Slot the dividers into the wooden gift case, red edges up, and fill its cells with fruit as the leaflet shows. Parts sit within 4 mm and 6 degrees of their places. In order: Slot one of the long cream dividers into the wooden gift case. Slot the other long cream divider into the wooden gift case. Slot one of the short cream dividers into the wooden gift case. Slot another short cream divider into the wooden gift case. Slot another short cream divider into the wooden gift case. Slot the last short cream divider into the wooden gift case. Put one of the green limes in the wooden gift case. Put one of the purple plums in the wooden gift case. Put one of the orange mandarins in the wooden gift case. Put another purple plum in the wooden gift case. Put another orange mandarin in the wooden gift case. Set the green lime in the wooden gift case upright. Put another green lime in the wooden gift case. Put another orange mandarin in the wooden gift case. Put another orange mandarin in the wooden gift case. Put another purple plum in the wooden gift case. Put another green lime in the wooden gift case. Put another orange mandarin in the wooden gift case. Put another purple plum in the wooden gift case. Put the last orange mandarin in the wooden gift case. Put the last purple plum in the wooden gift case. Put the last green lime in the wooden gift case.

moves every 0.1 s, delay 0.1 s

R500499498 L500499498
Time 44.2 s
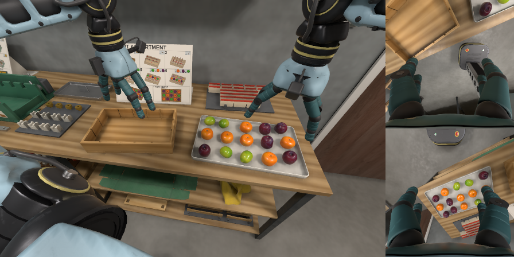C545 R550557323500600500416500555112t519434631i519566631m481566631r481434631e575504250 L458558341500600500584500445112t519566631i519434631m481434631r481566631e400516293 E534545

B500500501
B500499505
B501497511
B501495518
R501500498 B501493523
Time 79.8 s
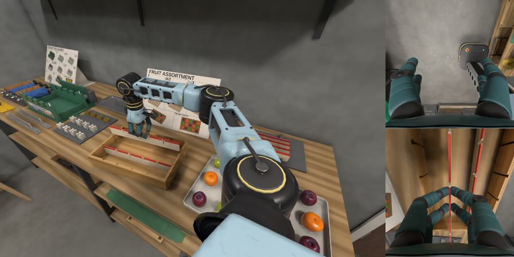C538 R447607385500600501467501406000t519494630i519507630m481507630r481494630e517554354 L398561176500600500546500589112t519566631i519434631m481434631r481566631e451519123 E438538

R501514499
R501514499501500500500
R501515499
R501518500
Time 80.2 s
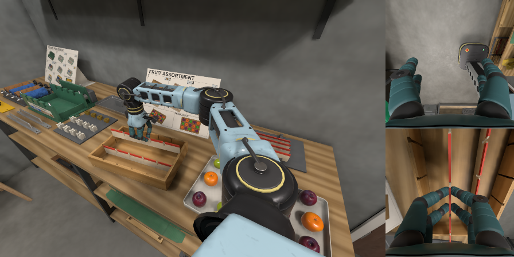C538 R447612385501600502467502406000t519494630i519507630m481507630r481494630e517555353 L398561176500600500546500589112t519566631i519434631m481434631r481566631e451519123 E438538

R501521499
R502524499
R502523500
R502519500
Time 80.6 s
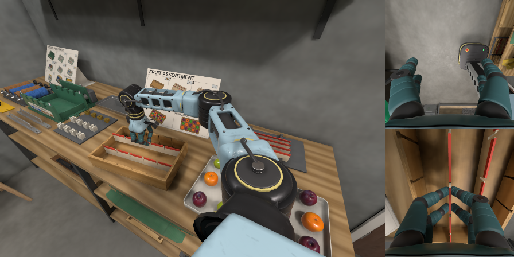C538 R447619385501600502467502406000t519494630i519507630m481507631r481494630e516557353 L398561176500600500546500589112t519566631i519434631m481434631r481566631e451519123 E438538

R501515500
R501510499
hold
hold
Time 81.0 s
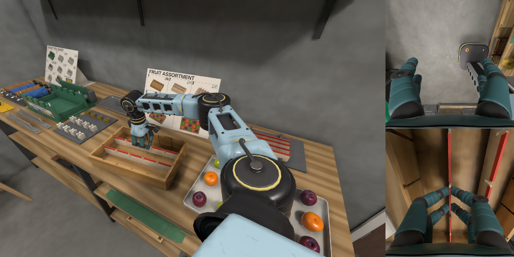C538 R447622385501600502467502406000t519494630i519507630m481507631r481494630e516559353 L398561176500600500546500589112t519566631i519434631m481434631r481566631e451519123 E438538

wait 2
Rt500509495i500483491m500483491r500517491
Rt500499500i500499500m500501500r500500501
Rt500498500i500502500m500502500r500498500
Rt500496500i500504500m500504500r500496500
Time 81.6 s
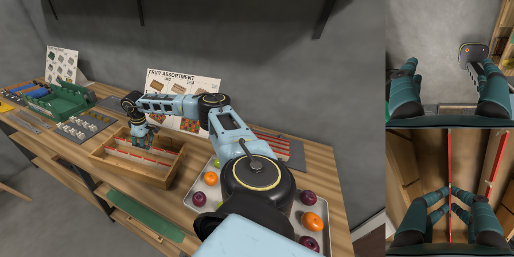C538 R447623385501600502467502406000t519492630i519509631m481509631r481493631e516559353 L397561176500600500546500589112t519566631i519434631m481434631r481566631e451519123 E438538

Ri500504499m500504500r500496499
Rm500503500
Rt500498501i500502500m500502500r500497500
Rt500497501i500502501m500502500r500497501
hold
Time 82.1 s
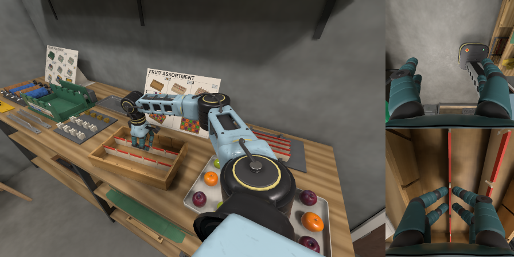C538 R447623385501600502467502406009t519488631i519513631m481513631r481488631e516559353 L398561176500600500546500589112t519566631i519434631m481434631r481566631e451519123 E438538

hold
R501487499
R501474499t500499500r500499500
R502462499
R506457499
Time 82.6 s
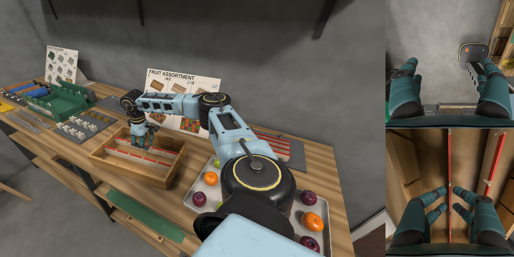C538 R447619385501600502467502406011t519486631i519514631m481514631r481487631e517557353 L398561176500600500546500589112t519566631i519434631m481434631r481566631e451519123 E438538

R518459500
R533465501
R550476503499501500500
R562486504
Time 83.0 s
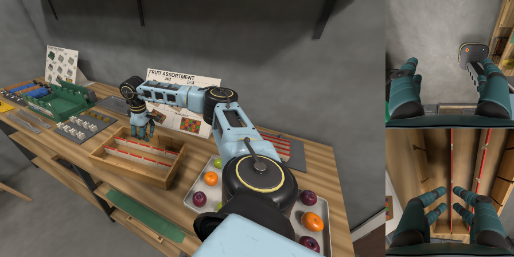C538 R453607385500600503467503406011t519486631i519514631m481514631r481486631e525554354 L398561176500600500546500589112t519566631i519434631m481434631r481566631e451519123 E438538

R570493504
R573497504499501500500
R574497504
R574498504499502499500e557497480
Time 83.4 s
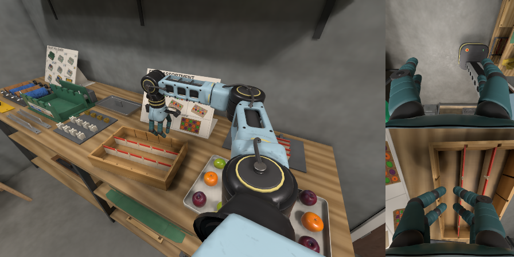C538 R473604387500600502466502406011t519486631i519514631m481514631r481486631e544552351 L397561176500600500546500589112t519566631i519434631m481434631r481566631e451519123 E438538

R574498504e554498478
R575498504499502499500e552500475
R575497504e548500471
R575498503
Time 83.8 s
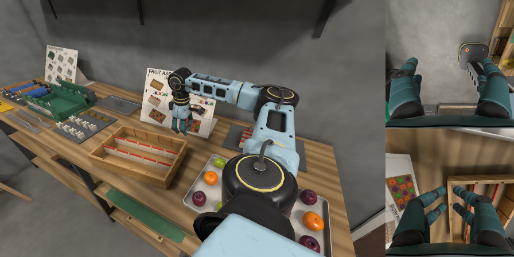C538 R495603389500600502464502407011t519486631i519514631m481514631r481486631e561551343 L397560176500600500546500589112t519566631i519434631m481434631r481566631e451519123 E438538

R574498503499501500500
R574498504
R574498504
R574498504499502499500e529501469
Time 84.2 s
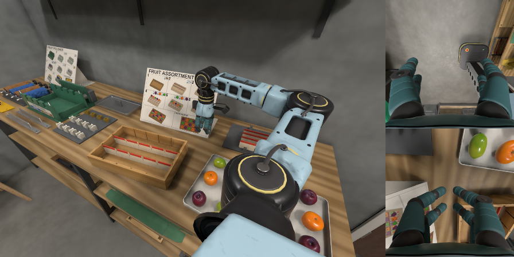C538 R518602390499600501464501407011t519486631i519514631m481514631r481486631e573550334 L397560176500600500546500589112t519566631i519434631m481434631r481566631e451519123 E438538

R574498504
R573498504
R573498504500501500500
R573497504500501500500e515499478
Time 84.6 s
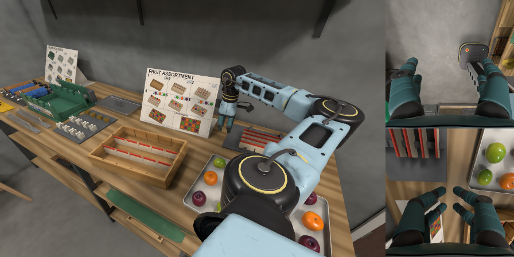C538 R540602392500600500462500407011t519486631i519514631m481514631r481486631e580550325 L397560176500600500546500589112t519566631i519434631m481434631r481566631e450519123 E438538

R573497504500502500500e512502482
R573497504
R573498504
R573498504500501499500
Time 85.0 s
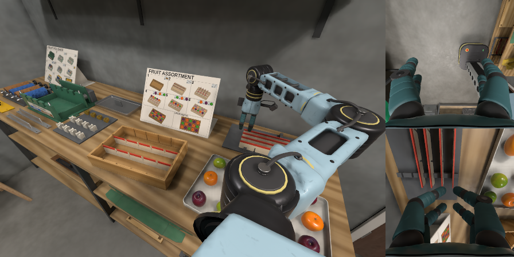C538 R563601394499600500461500408011t519486631i519514631m481514631r481486631e583550320 L397560176500600500546500589112t519566631i519434631m481434631r481566631e450519123 E438538

R574497504
R572499504500501499500e498498504
R567505504e496504507
R559513503500501499500
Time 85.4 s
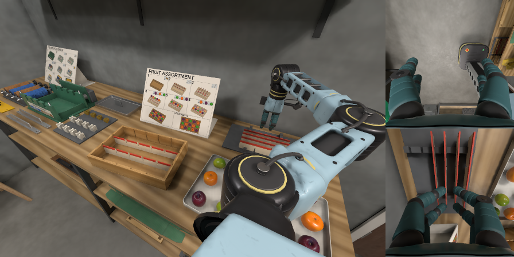C538 R585601396498600499460499408011t519486631i519514631m481514631r481486631e583550320 L397560176500600500546500589112t519566631i519434631m481434631r481566631e450519123 E438538

R546518502
R533520502
R519515501501501498500
hold
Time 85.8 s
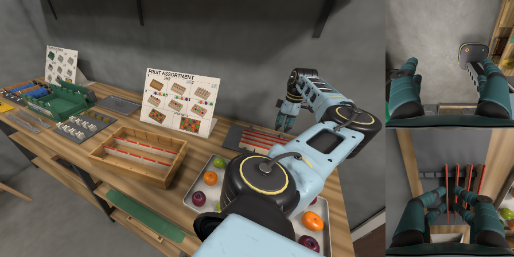C538 R600606396498600499459499409011t519486631i519514631m481514631r481486631e581552323 L397560176500600500546500589112t519566631i519434631m481434631r481566631e450519123 E438538

hold
hold
hold
hold
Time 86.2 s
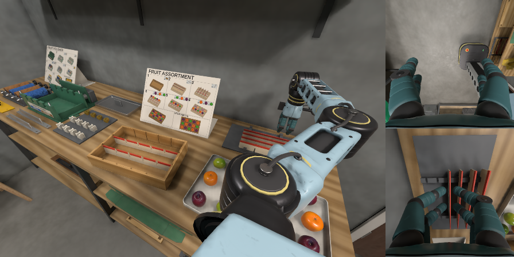C538 R601608397500600500459500409011t519486631i519514631m481514631r481486631e581552323 L397560176500600500546500589112t519566631i519434631m481434631r481566631e450519123 E438538

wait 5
R499500500
R498500500
hold
R499499500
hold
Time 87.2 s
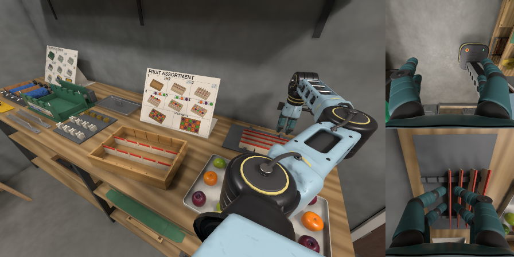C538 R601608397500600500459500409011t519486631i519514631m481514631r481486631e581552323 L397560176500600500546500589112t519566631i519434631m481434631r481566631e450519123 E438538

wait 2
R489505504
R479510508
R469516513
R465518515
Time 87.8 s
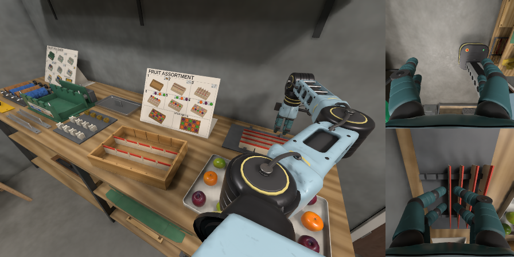C538 R596610399500600500459500409011t519486631i519514631m481514631r481486631e580553324 L397560176500600500546500589112t519566631i519434631m481434631r481566631e450519123 E438538

R470520513
R478520509
R487521504
R494519501
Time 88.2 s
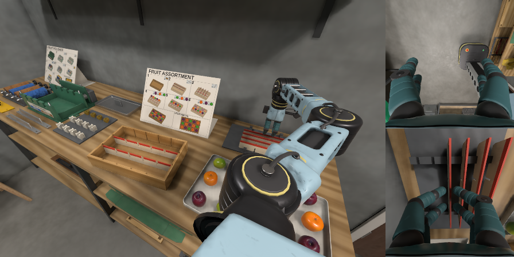C538 R588617402500600500459500409011t519486631i519514631m481514631r481486631e578555327 L397560176500600500546500589112t519566631i519434631m481434631r481566631e450519123 E438538

R498514500
hold
hold
Rt500504500i500495500m500495500r500505500
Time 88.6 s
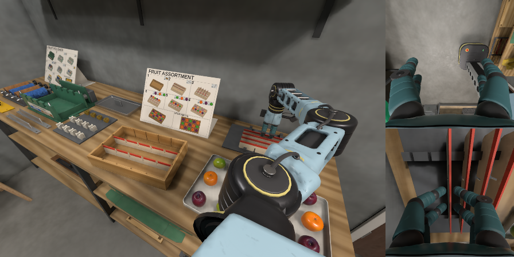C538 R588621402500600500459500409011t519486631i519514631m481514631r481486631e578556327 L397560176500600500546500589112t519566631i519434631m481434631r481566631e450519123 E438538

hold
Rt500504500i500494500r500505500
Rt500504500i500494500m500495500r500505500
Rt500504500i500495500m500495500r500505500
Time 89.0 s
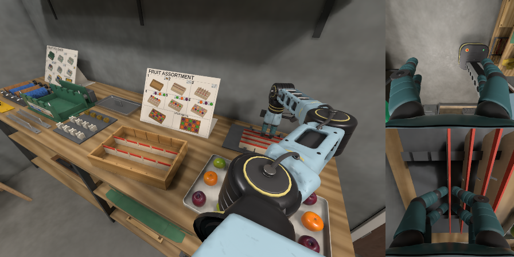C538 R588621403500600500459500409002t519491631i519508632m481509631r481491631e578556327 L397561176500600500546500589112t519566631i519434631m481434631r481566631e450519123 E438538

Rt500504500i500499500m500495500r500501500
Rt500507496i500487493m500489494r500513493
R500500499t500515492i500475485m500477486r500525485
Rt500521487i500466476m500468477r500533477
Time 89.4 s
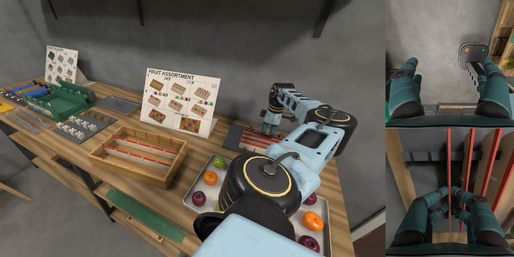C538 R588621403500600500459500409000t519493630i519506631m481507631r481493631e578556327 L397561176500600500546500589112t519566631i519434631m481434631r481566631e450519123 E438538

Rt500520488i500468477m500469478
hold
Rt500519489m500470479r500531478
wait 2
R500489499
R500478499e502496498
